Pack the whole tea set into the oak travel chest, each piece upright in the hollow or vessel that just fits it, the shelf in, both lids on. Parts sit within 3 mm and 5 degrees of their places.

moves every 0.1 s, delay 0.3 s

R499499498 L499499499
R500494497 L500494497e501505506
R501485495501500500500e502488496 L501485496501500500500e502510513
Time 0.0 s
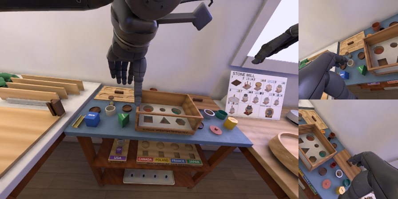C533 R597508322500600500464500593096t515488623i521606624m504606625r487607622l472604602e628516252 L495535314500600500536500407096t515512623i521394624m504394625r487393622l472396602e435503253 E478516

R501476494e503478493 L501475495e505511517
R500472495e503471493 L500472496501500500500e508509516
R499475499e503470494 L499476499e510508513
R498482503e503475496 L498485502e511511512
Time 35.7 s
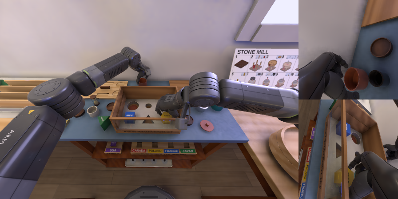C546 R523595315518598509416510554029t515517624i515577625m506545563r490543556l478542550e611551282 L492598390480597517434500424043t514493624i514414625m506457574r490460566l479461559e438553302 E500532

Rt500499500m500500506r500499504l500499504 Lt501486499i501514499m500500497r500500497
Rm500500506r500498506l501498504 Lt501485498i501515498m500500497r500500497l501500497
Rm500499505r500498505l500499504 Lm500500497r500500497
Rr500499504l501499504 Lm500500497r500500497l501499498
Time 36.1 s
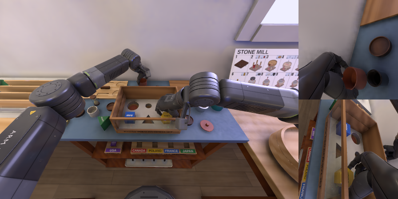C546 R523594315518598509416510554032t515515624i515579625m506544567r490543559l478540553e611551282 L492599390480597517434500424035t515488625i515419625m506456572r490460563l479461557e438554302 E500532

R499493498m500500502 L500493498m500500497r500500497l500500498
R499482498r500500502 L500482498
R499467499m500500501l500500501e499482500 L499466496m500500497r500499498l500500498
R500454499e496475500 L498453491e496475499
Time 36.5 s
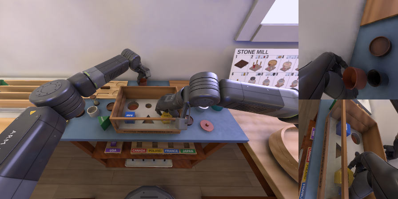C546 R523595315518598509416510554032t515514624i515579625m506543573r490540564l478539558e611551282 L492599390480597517434500424035t515487624i515419625m506456568r490460560l479460555e438554302 E500532

R505449501501501500500t500495500i500506500e499475497 L496447482e487471496
R514452503502502499500t500491500i500509500 L494448472m500499498r499499499l500499499
R528466508502504499500 L492457462
R541485513503505499500 L490467454
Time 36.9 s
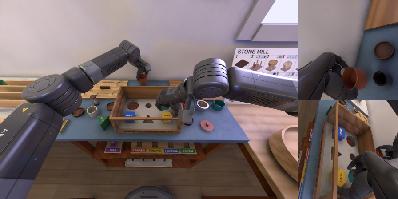C546 R523583315518598509416510554032t515514624i515579625m506543574r490540566l479539559e610544282 L492588388480597517434500425035t515488624i515419625m506456565r491459558l479460552e437548301 E500532

R551500517503506500500 L489474448499500500500r500499499l500499499
R554508517504506499500 L490478445e463487484
R553509516504506499500 L489481444e466487483
R552510516504505499500 L488484443e468489482
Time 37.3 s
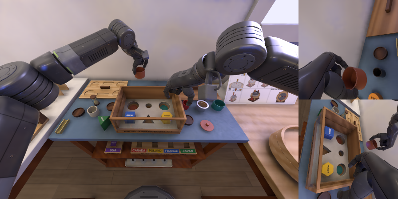C546 R533570318519598511419509558045t515506624i515588625m506543574r490540566l479539559e616540277 L489571375480596518434500424035t515488624i515419625m506455563r490458557l478459551e425539298 E500532

R553510517504506499500 L488493445499501499500e470496483
R553510517504506499500 L490508448e471503484
R553510517504506499500 L492528459
R553510518504506499500 L495543476
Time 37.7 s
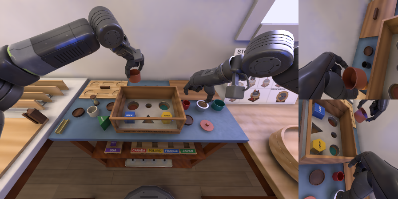C546 R557574327521597515424506565045t515505624i515588625m506543574r490540566l479539559e629547261 L484563351480596518434501425035t515488624i515419625m506455563r490458556l478458551e407534290 E500532

R552512517504506499500 L497549490
R550515516504506499500 L499546497
R543519513504505499500 L500535498499500500500
R533523510504504499500 L499524498e500509501
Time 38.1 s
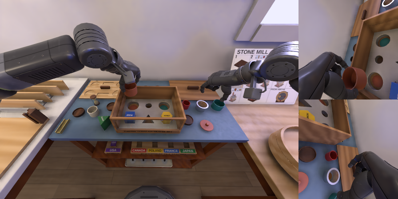C546 R579579334523596518430503571045t515505624i515588625m506543574r490540566l479539559e634551251 L482575338481597518434501425035t515488624i515419625m506455563r490458556l478458551e400541287 E500532

R521523506503503499500 L499512499
R510519503502503499500
R503513501 L499500499
R499506499
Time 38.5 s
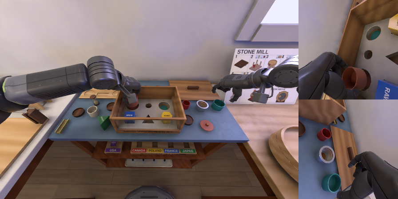C546 R594586339525595521434501576045t515505624i515588625m506543574r490540566l479539559e636553245 L482587337481597516434500425035t515488624i515419625m506455563r490458556l478458551e399546287 E500532

hold
hold
hold
hold
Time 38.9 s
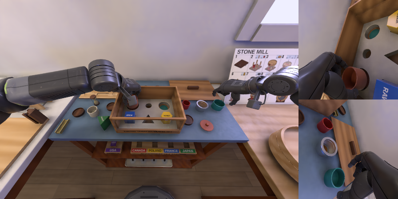C546 R597592340526594522436500577045t515505624i515588625m506543574r490540566l479539559e636554243 L482589337481597516434500425035t515488624i515419625m506455563r490458556l478458551e399546287 E500532

L499500500t500485498r500499500
L500502501
L500504501
L499504500
L499504499
L499504499
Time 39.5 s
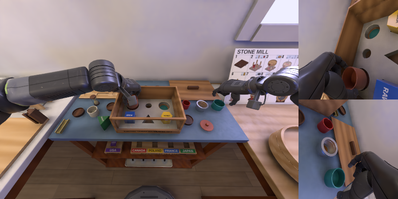C546 R597592340526594522436500577045t515505624i515588625m506543574r490540566l479539559e636554243 L482590338481597516434500425035t515488624i515419625m506455563r490457556l478458551e399546287 E500532

L499505499
L499505499
L499505499
L499505499
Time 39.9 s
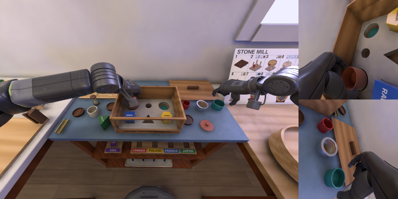C546 R597592340526594522436500577045t515505624i515588625m506543574r490540566l479539559e636554243 L482592338481597516434500425035t515488624i515419625m506455563r490457556l478458551e399548287 E500532

L499505499
L499504499
L499504499
L499504499
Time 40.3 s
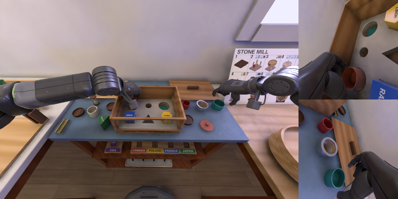C546 R597592340526594522436500577045t515505624i515588625m506543574r490540566l479539559e636554243 L482594338481597516434499425035t515488624i515419625m506455563r490457556l478458551e399549287 E500532

hold
hold
hold
R499508500e500498500 L499500499t500489499i501511499
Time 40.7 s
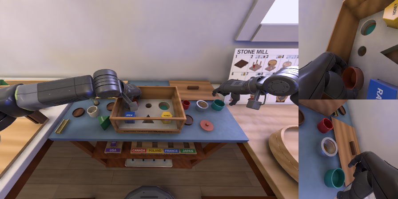C546 R597592340526594522436500577045t515505624i515588625m506543574r490540566l479539559e636554243 L482596338481597516434500425035t515488624i515419625m506455563r490457556l478458551e399550287 E500532

R499517500t500503500i500496500 Lt500496500i500504500
R500520500t500509500i500491500 Lt500501500i500499500
R500516499t500512500i500488500 Lt500501500i500499500
R499508499t500502500i500498500 Lt500502500i500498500
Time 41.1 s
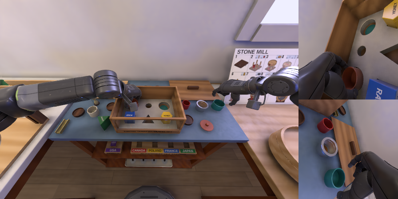C546 R596593340526594522436500577045t515505624i515588625m506543574r490540566l479539559e636554244 L482597338481597516434500425035t515488624i515419625m506455563r490457556l478458551e399550287 E500532

Rt501505500i501494500m500500499r500500499l500501499 Lt500502500i500498500
Rt501510499i501489499m500500497r500500497l501500497 Lt500504500i500496500m500500502r500501501l500501501
Rt501513498i501486498l501501497 Lm500501506r500500503
Rm500500497r500500497 Lr500501504l500501504
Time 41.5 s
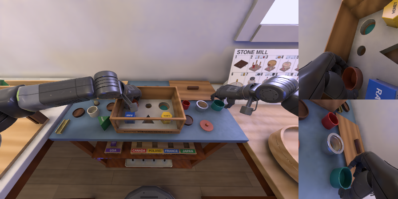C546 R597600340526594521436500577035t515512624i515580625m506543574r490540566l479539559e636555243 L482597338481597516434500425039t514490624i515417625m506455563r490457556l478458551e399550287 E500532

Rt501516498i501485498m500500497r500500497l501500498 Lm500500506r500503505
Rm500500497r500500497l500500498 Lm500500506r500502506l501501506
R499492499m500500497r500500497l500500498 L500493499l500500503
R497481499 L500483499t500499500r500499503l500500503
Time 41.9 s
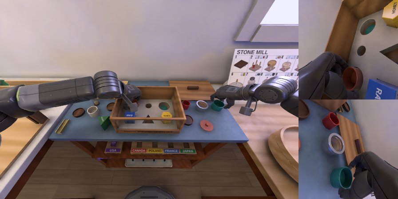C546 R596600340526594521436500577033t515513624i515578625m506544571r490541563l479540556e636555243 L482597338481597516434500425044t515494624i515413625m506456568r490458560l478460553e399550287 E500532

R488471499m500500497r500501497l500501498 L499468499r500500502l500500502
R472465498 L499455499
R457464498m500500497r500501498l500501498 L497447500t500495500i500506500l501501501e502473498
R449468497e488490530 L493446500500499500500t500490500i500511500e501472496
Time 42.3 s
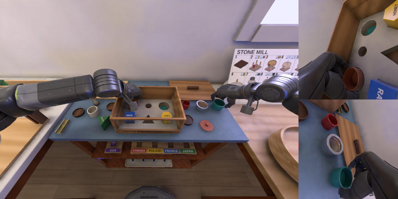C546 R596596340526594522436500577032t515514624i515578625m506544567r490540560l479540554e636554244 L482593338481597516434500425044t515494624i515413625m506456574r490459565l478460558e399548287 E500532

R447472497m500501498r499501498l500501499e485488533 L481458502500498499500t501497500i501503500
R446473497e482487535 L463478505499496499500t501492500i501507500m500500499r500500498l500500499
R444474497e478488538 L448497508499495498500t500499500i500503500m500500501r499500500l500500501
R444474497e474484538 L443508509499495498500t500497500m500500501r500500501l500500501
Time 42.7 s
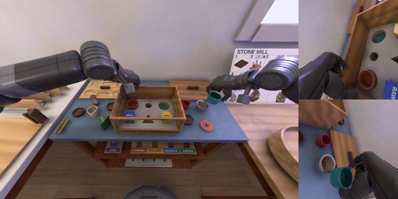C546 R582585339526594522436500577032t515514624i515578625m506544564r490541557l478541552e633552252 L481576338481597516434500425036t515489624i515419625m506456574r490460566l479461559e400539286 E500532

R445474497 L444512509499495498500t500499500i500503500r500500501
R446474496 L445513509499495498500t501493499i501508499m500500498r500500498l500500498
R446475496 L445514509498495498500t500499500i500501500m499500500r500500499l500500499
R445477497 L446515509498495498500i500497500m500500501r500500501
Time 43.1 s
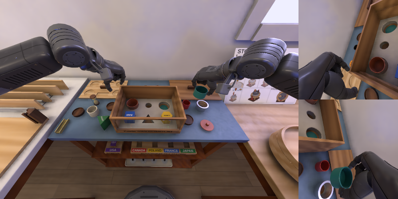C546 R561574339526594522437500577033t515514624i515578625m506545563r490542556l478542551e626546265 L464571341482597514438500421029t515484624i515424625m506456574r490460566l479461560e390540278 E500532

R446487497e461483530 L450515508499495499500t499502500m500500501r500500501l500500501
R450504497500501500500 L458517506500496499500e487507481
R462524497t500515498i502484498r500501500 L471516504500497499500
R479542498 L482514503500497499500
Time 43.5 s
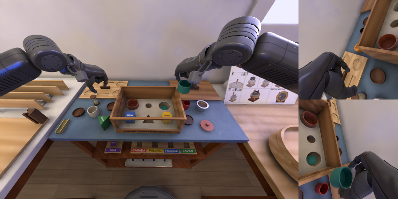C546 R539565338526594521437500577033t515514624i515578625m506545563r490542556l478542551e612539280 L442578345484598511444500417025t515482624i515426625m506456574r490460565l478461559e380547268 E500532

R494550499 L493510501
R501547499 L499504500
R502535499 L501500499
R501524499
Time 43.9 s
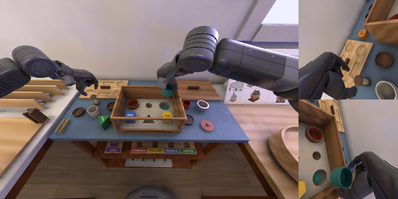C546 R524573337527594521437501578033t515514624i515578625m506545563r490543556l478542551e602539288 L429584347486599509448501414027t515482624i515424625m506456574r490460566l478461559e376549261 E500532

R500513499e501505500
hold
R501500499
hold
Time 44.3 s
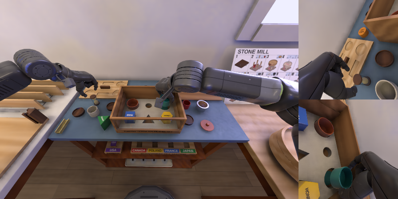C546 R523589337527594521437500578033t515514624i515578625m506545563r490543556l478542551e602548289 L428586347485598509449501414027t515482624i515424625m506456574r490460566l478461559e376550261 E500532

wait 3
R502499499
R503499500 L502498499
hold
hold
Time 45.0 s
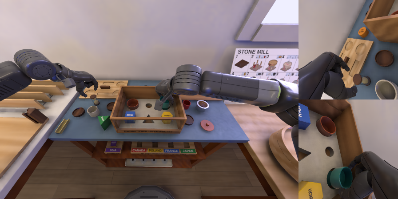C546 R523590337527594521437500578033t515514624i515578625m506545563r490543556l478542551e603548289 L428586347485598509449501414027t515482624i515424625m506456574r490460566l478461559e376550261 E500532

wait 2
R500500498
R499501498500500501500
R499503498
R500504498
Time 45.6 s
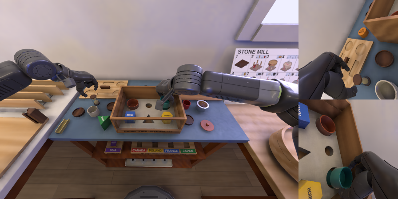C546 R524590337527594521437500578033t515514624i515578625m506545563r490543556l478542551e603548288 L429586347485598509449501414027t515482624i515424625m506456574r490460566l478461559e376550261 E500532

R501505499
R501505499
R501505499
R501504499
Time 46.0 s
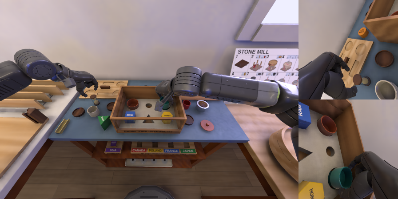C546 R523591337526594521437500578033t515514624i515578625m506545563r490543556l478542551e603549288 L429586347485598509449501414027t515482624i515424625m506456574r490460566l478461559e376550261 E500532

R501504499
R501505499
R500506498
R501505499
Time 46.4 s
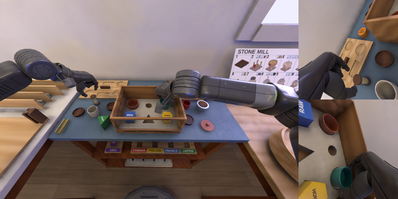C546 R523593337526594521437500578033t514514624i515578625m506545563r490543556l478542551e603550288 L429586347485598509449501414027t515482624i515424625m506456574r490460566l478461559e376550261 E500532

R501504499
R501504500t502515498
hold
hold
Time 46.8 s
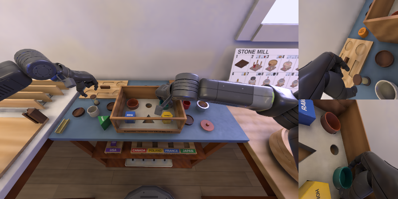C546 R523596337526594521437500578033t514514624i515578625m506545563r490543556l478542551e603552288 L429586347485598509449501414027t515482624i515424625m506456574r490460566l478461559e376550261 E500532

hold
R501500499t501511499i501488498 L501508499
Rt500504500i500496500 L501517499t500497500i499502500
Rt500499500i500501500 L501520499t500491500i499508500
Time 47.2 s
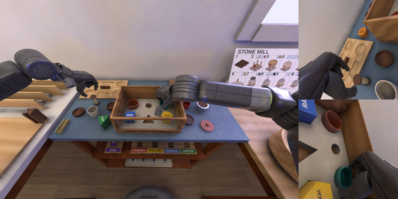C546 R523597337526594521437500578033t515514624i515578625m506545563r490543556l478542551e603552288 L429586347485598509449501414027t515482624i515424625m506456574r490460566l478461559e376550261 E500532

Rt500499500i500501500 L500515499t500488500i500512500
Rt500498500i500502500 L501508499t500498500i500504500
Rt500498500i500502500 Lt501496499i501505499m500500499r500500499l501500499
Rt500496500i500505500m500500502r500499501l500499501 Lt501491498i501509498m500500497r500500497l501500497
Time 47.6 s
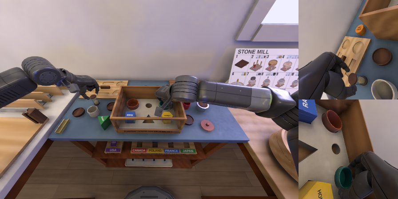C546 R523598337526594521437500578035t515512624i515580626m506545563r490543556l478542551e603553288 L429592347485598509449500414019t515477624i515429625m506457574r490460566l478461559e376551261 E500532

Rt500498500i500504500m500499506r500498504l500500503 Lt501486497i502513497
Rm500498507r500499503l501498505 Lm500500497r500500497l501500497
Rm500499507r500499506l500499503 Lt501486496i502513496m500500497r500500497l501499498
Rm500500505r500499505l501498504 Lm500500497r500500497l501499498
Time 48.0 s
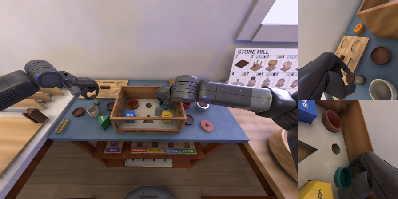C546 R523597337526594521437500578041t515509624i515584626m506544566r490542558l478541552e603553288 L429594347485598509449501414014t515474624i515433625m506456572r490460564l479461557e375552260 E500532

R500493499r500499505 L501492499m500500497r500500497l500500498
R500483498m500501502r500500502l501499503 L501480499t501486497m500500497r500500497l500500498
R501467499r500500502 L502464499
R501453499m500500501e498474499 L506451498m500500497r500499498l500499498
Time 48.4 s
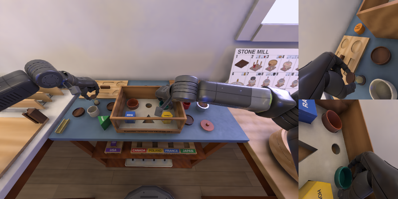C546 R523597337526594521437500578040t515509624i515585626m506543573r490540564l479539558e603552288 L429593347485598509449500414013t515473624i516433625m506456568r490460560l479460554e375552260 E500532

R501447499 L514444497
R501448499 L526446496e514476518
R507460499499503503500t500495500i500505500 L538456495m500499498r499499499l500499499
R519474500498509507500 L549469493
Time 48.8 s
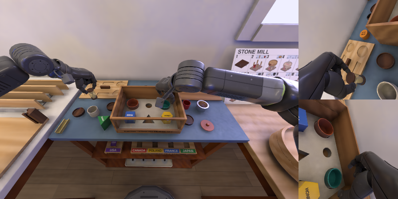C546 R523584337526594521437500578041t515509624i515585626m506544574r490540566l479539559e603547288 L430579347485598509449501414013t515473624i516433625m506456565r490460558l479460552e376549262 E500532

R529488500498514510500 L557481491
R534499500498516512500 L561488491t502486497r500499499
R535506500498516512500 L561491491e529486527
R535509500497515512500 L560493491e533485527
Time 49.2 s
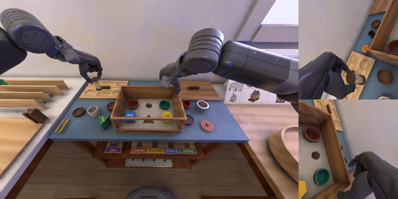C546 R528570337522596518443498582047t515505624i515589626m506543574r490540566l479539559e604540286 L446564345485598509449501414014t515473624i515433625m506455563r490459557l478459551e383541270 E500532

R534510500497515512500 L560494491500501499500e536485526
R533511500497515512500 L560494491e539486525
R533511500498516512500 L560498491e543486524
R533512499498516511500 L559505491
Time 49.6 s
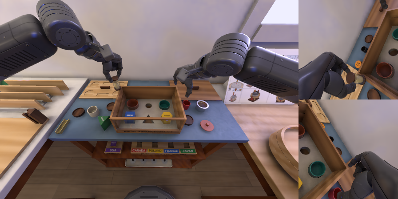C546 R540573337508599511463493593048t515504624i515590626m506543574r490540566l479539559e615544278 L469561342485598509449500414014t516473624i515433625m506455563r490458556l478458551e394535280 E500532

R534512500497516511500 L551518492
R533512500497515512500 L541533494
R533513500498515512500 L526543496
R531513499498515512500e516505472 L513544497
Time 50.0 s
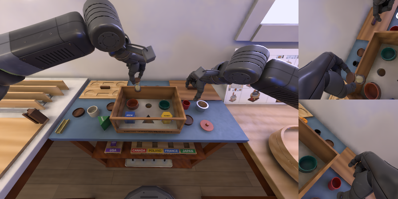C546 R553578337494600508485492599048t515504624i515590626m506543574r490540566l479539559e624549269 L493562339486599509448501415014t516473624i515433625m506455563r490458556l478458551e410530290 E500532

R530514499498516511500 L503535498501500499500
R529516499497516511500 L500526498
R524518499498514510500 L499515499
R517516500498511508500
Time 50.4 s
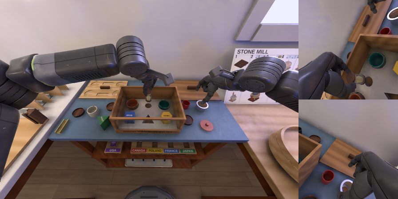C546 R567584337477597507510495599048t515504624i515590626m506543574r490540566l479539559e632553255 L503580337486599509448501415014t516473624i515433625m506455563r490458556l478458551e418538296 E500532

R508511499499507505500
R502505499
hold
hold
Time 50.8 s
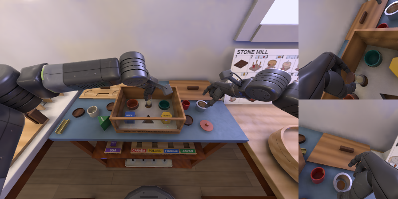C546 R574591338468594509525500597048t515504624i515590626m506543574r490540566l479539559e634555250 L503584337486599510448502415014t516473624i515433625m506455563r490458556l478458551e418540296 E500532

hold
hold
R498498499 L498499499
hold
R498498499
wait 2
